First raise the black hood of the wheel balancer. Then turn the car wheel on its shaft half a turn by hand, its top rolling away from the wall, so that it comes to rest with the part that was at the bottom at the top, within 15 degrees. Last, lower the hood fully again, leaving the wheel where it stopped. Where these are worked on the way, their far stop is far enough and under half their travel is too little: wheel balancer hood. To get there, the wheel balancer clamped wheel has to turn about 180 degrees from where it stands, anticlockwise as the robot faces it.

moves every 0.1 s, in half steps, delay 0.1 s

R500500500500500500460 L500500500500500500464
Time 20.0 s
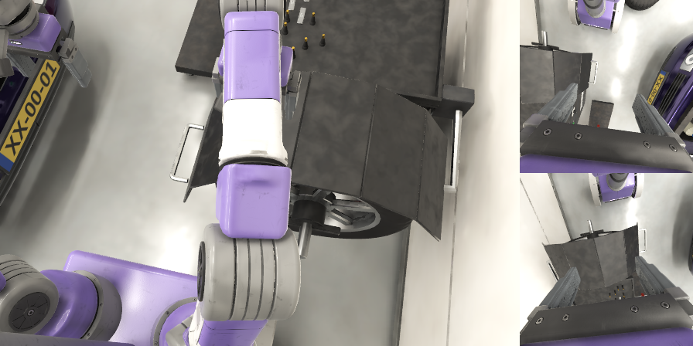C568 R499655343500600500402500521094e497612269 L413659361500600500402500521094e378614296

R510508499500500500460 L501510504499500498500
R528520497501500498460 L505524511500498494500
R548534493505500495460 L508542521501498489500
R564548491507498494460 L509558527502498485500
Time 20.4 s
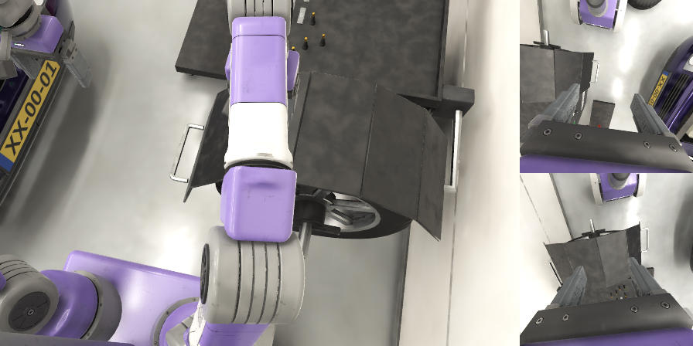C568 R502658342501600501402501521064e498612268 L413662363503600500402503520080e378614296

R577558487507498494460 L510570528501498481500
R585564485506498492460 L508578529501496479500
R587566483506498492467 L508582529501496479500
R586568481508498492500 L508582529503496479500
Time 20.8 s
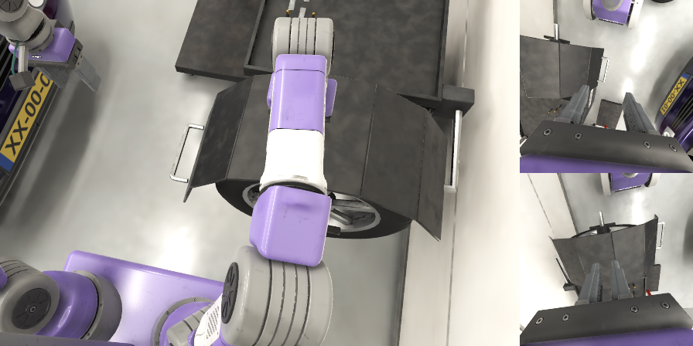C568 R519671339506600505402505520011e504613263 L415677368516599501403516518058e377615299

R585570479508498490500 L505582528503496479500
R583570478508498490500 L502582524503496481500
R581570478509498489500 L500584523501498481500
R581572476509498489500 L502584522501498481500
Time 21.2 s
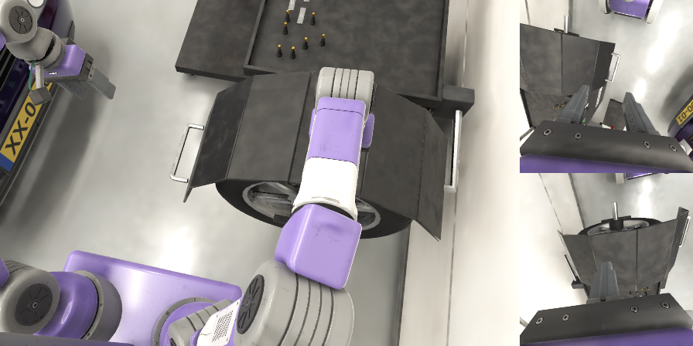C568 R537686335513599511402510519000e509614258 L416695374531595503406530516058e376617304

R578574473509496489500 L501584520501496481500
R577574471509496489500 L501582518503496481500
R575574469509498489500 L499582519503496481500
R572576468509498487500 L499584519501496481500
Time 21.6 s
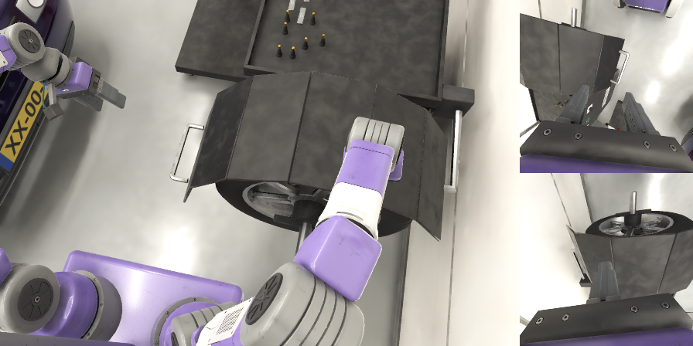C568 R556704328521596519403517517000e511615258 L417715379546589505412545514058e374624315

R568578467511498487500 L500584516501498479500
R566580468511496489500 L500584516501498479500
R560574467509496489500 L500576515502496483500
R548564470509498489500 L501564512502496485500
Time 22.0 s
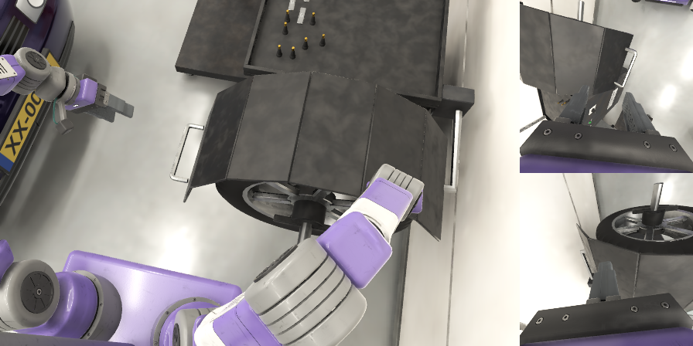C568 R568718322527593526404523517000e512616263 L417731382557582505418556513058e370631323

R541556474508498490500 L500554508503498487500
R535550476508498492500 L500550506501498487500
R529546478506498492500 L500544508501498489500
R527542478506500492500 L502540508502498491500
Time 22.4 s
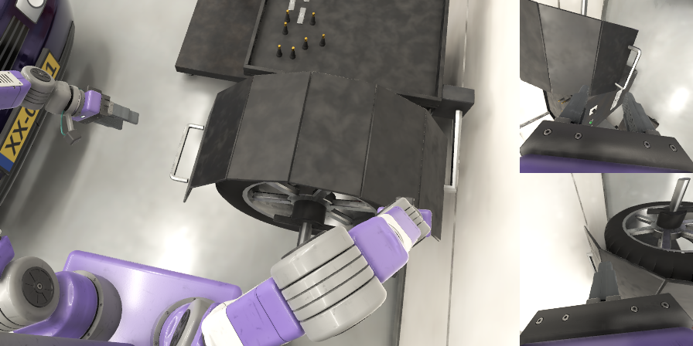C568 R576730317533589532406529517000e518620268 L417743384564576507423563512058e364642330

R525542479506498492500 L502538506502498491500
R527544476506498492500 L502544506499498490500
R528556474508498492500 L502552508501498487500
R530564471509498489500 L505560509500498485500
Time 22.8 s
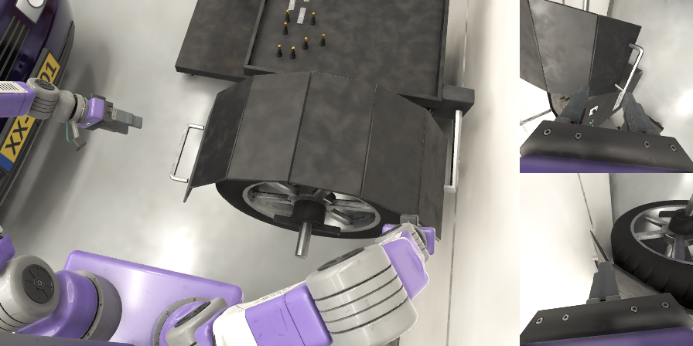C568 R582740312538585536407534517000e528626265 L417752385569572508428568511058e360651335

R530574467511498487500 L505568511502496483500
R532584464515496486500 L507576511501496479500
R530594465516496483500 L509582512502496477500
R528598466516496483500 L513582511502496477500
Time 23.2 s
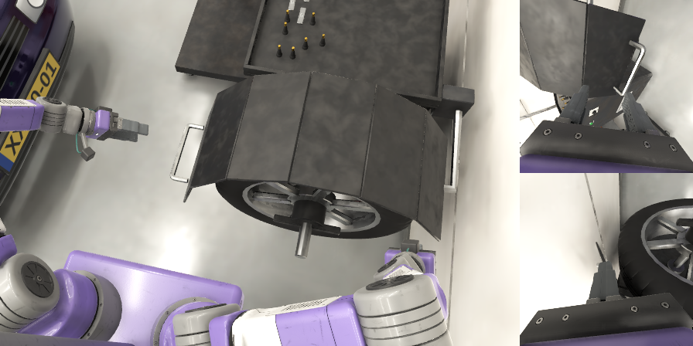C568 R588756305545578544411541518000e542639259 L418767388578561510438578510058e354669339

R521600471516496481500 L516580512502496477500
R516602475516496481500 L520580511502496477500
R510604485515494479500 L526580512501496479500
R509606494517494479500 L530580511500496485500
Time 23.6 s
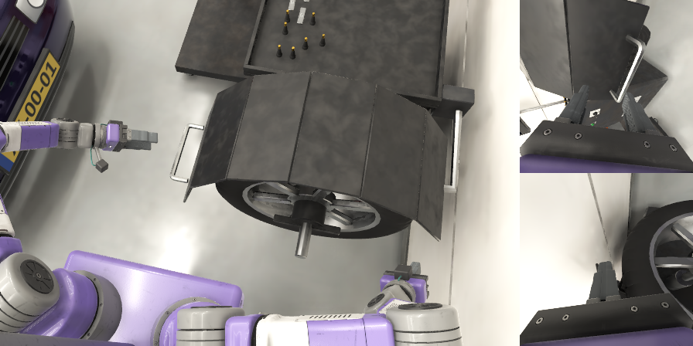C568 R593778299553565554416551521000e556662254 L422784390587547513452587510058e352694341

R503604505517496479500 L534578511502498491500
R500604515518496481500 L542574511501498498500
R499602527516496481500 L547566512
R498598538516496481500 L548554510
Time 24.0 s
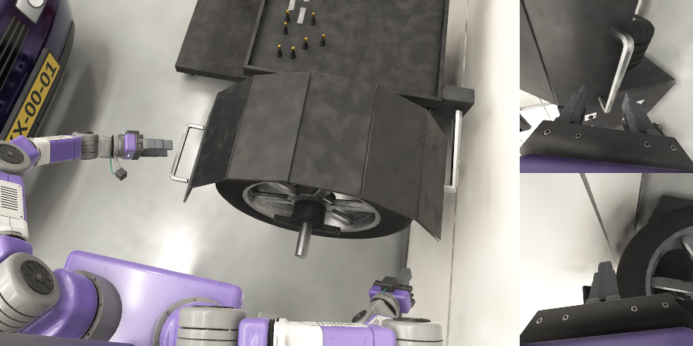C568 R593800301559549564424559525000e560693252 L430801393590542515457590510058e360715341

R498588546514496482500 L544540509
R498576548512496484500 L535528507
R499558542509498489500 L526518505
R499540534506498492500 L518510504
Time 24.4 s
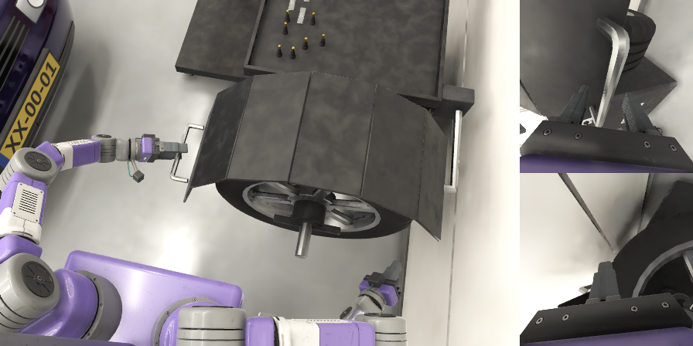C568 R593818310562535570431566529000e554721256 L439808394590542515456590509058e370725341

R499522521 L511506503
R500510508
L500500500
R500500500500500500500
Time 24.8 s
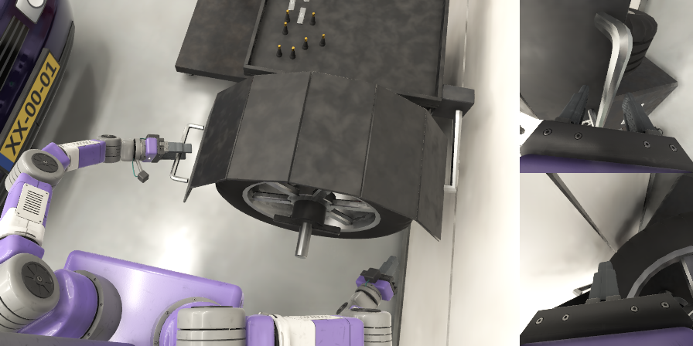C568 R593822314563532571432567530000e550730259 L441810395589542515456589509058e373727341

L500500500500500500460
L500500500500500500460
L500500500500500500460
hold
L500500500500500500460
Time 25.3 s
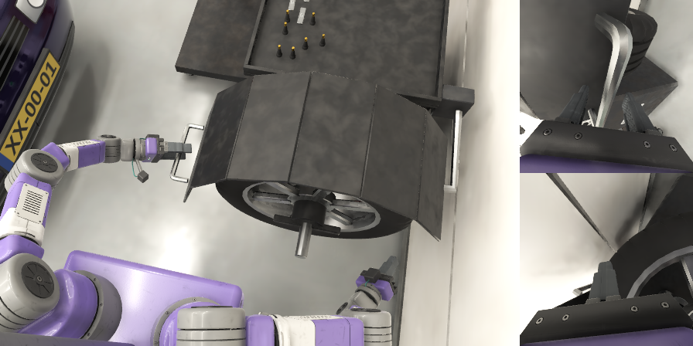C568 R593822314563532571432567530000e550730259 L441809395589542515456589509054e373726341

L500500500500500500460
hold
hold
R501500502
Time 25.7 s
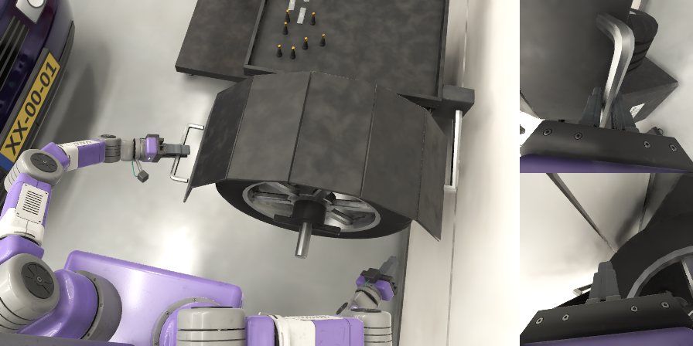C568 R593822314563532571432567530000e550730259 L441809395590542515457590509020e373726341

L498494501
L496482501501500504500
L494458502502500506500
L490434503503500510500
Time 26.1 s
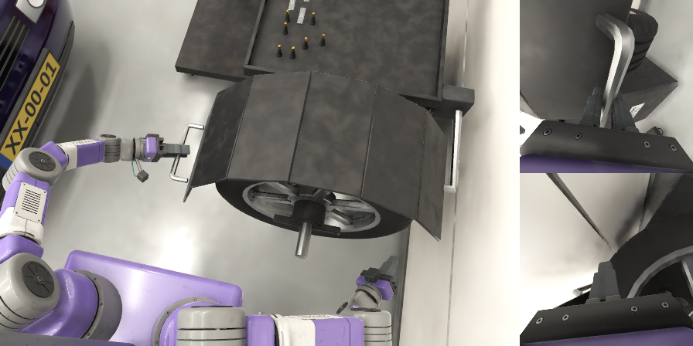C568 R593822314563532571432567530000e550730259 L441808395589543515456589510020e371725342

L490412503503502512500
L492402502504502514500
L494392502504502514500
Re500500500 L498388501504500514500e485374506
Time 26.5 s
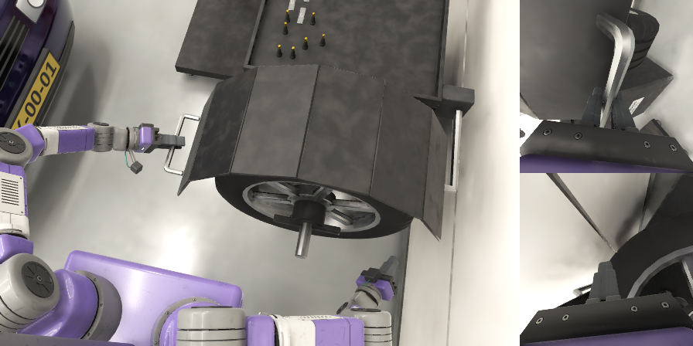C568 R593822314563532571432567530000e550730259 L439792395585551516448584511020e363705345

L502388499504500514500
L504390499504502514500
L508390498504502514500
L512390499504502514500
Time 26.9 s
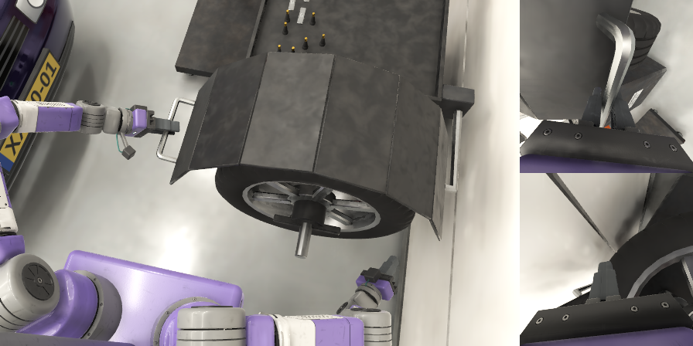C568 R593822314563532571432567530000e550730259 L439769395578560517438577513020e362678346

L514390498506502513500
L518390497506502513500
L522392496504500514500
L524392496504500514500
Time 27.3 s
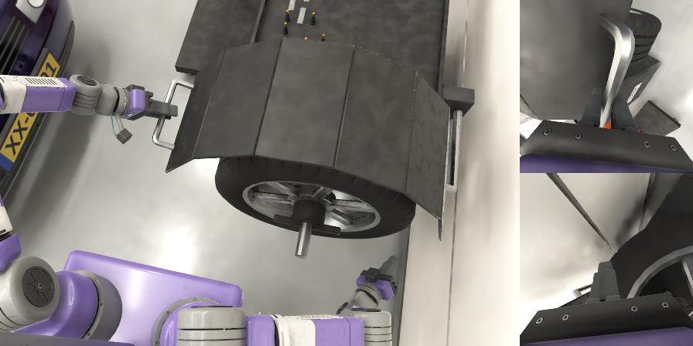C568 R593822314563532571432567530000e550730259 L442746394571568519429569515020e369653340

L528392495506502513500
L531392494506502513500
L536394494504502514500
L538396494504502514500
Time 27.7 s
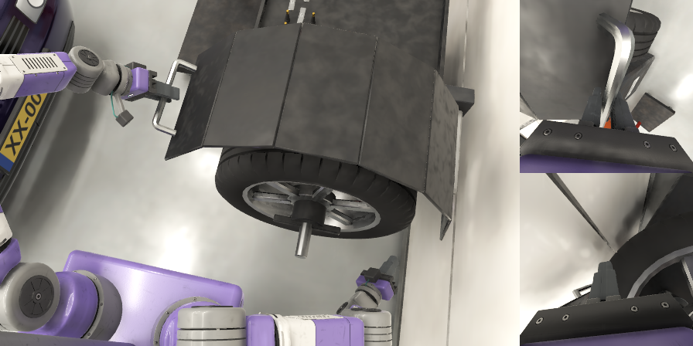C568 R593822314563532571432567530000e550730259 L448724393562575521422560516020e381634330

R503500510 L542396493506500513500
R507500527 L544398492506500513500
R508498545 L547398491504502514500
R511498557 L551400490504502514500
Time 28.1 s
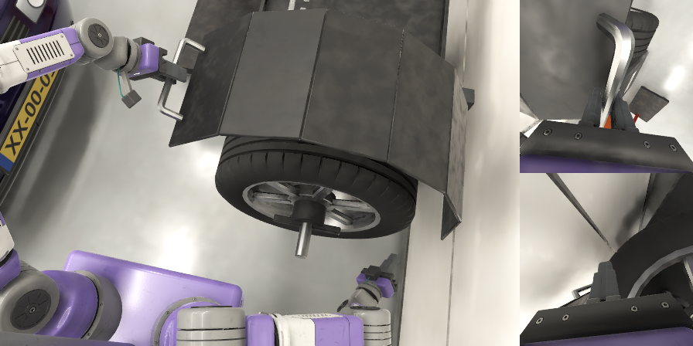C568 R594822317563532571432567530000e549730261 L455703391553582523415550517020e392623318

R512500561 L552408492504502514500
R511500557 L547418491505500511500
R509500547 L540434493504500507500
R508498537e492508515 L534450495503502505500
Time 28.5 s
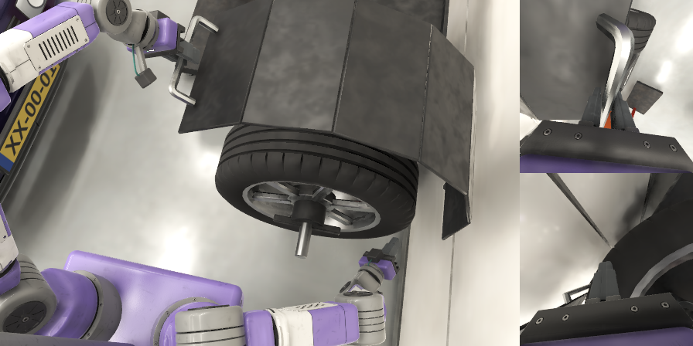C568 R596822330563532571432567530000e546733270 L466682389543587525410539519020e402619312

R505498526 L524464498501502504500
R503500520 L518476499
R503500518 L510486499
L506494500
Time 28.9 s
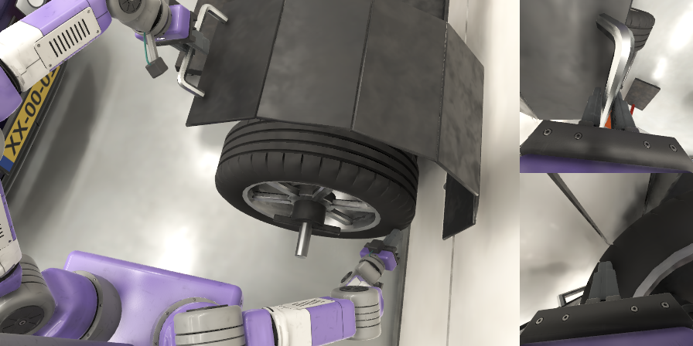C568 R597822334563532571432567530000e546733270 L470676388540588525409536519020e405619312

hold
hold
R503488518504498499500
R501474518507496496500
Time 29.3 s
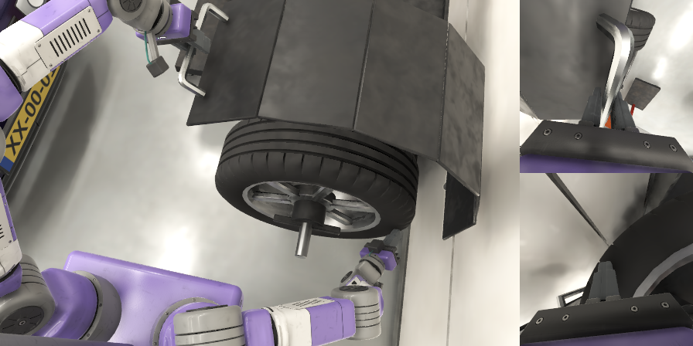C568 R597822334563533571432567530000e546733270 L470676388540588525409536519020e405619311

R499454519513494494500
R495434520517494493500
R489416522521492494500
R482404524525490493500 L502498501500500500500
